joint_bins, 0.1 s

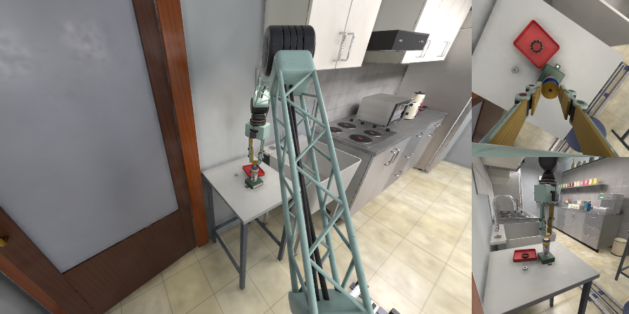R joints 31 46 81 0 53 -145, 804 -463 194, 0 0 -100, -91 -41 0, 43. Torso joints 146. Camera 56 161 780, 73 -47 -51, -54 -84 0

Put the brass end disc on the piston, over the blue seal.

128 128 128 128 128 128 55 128
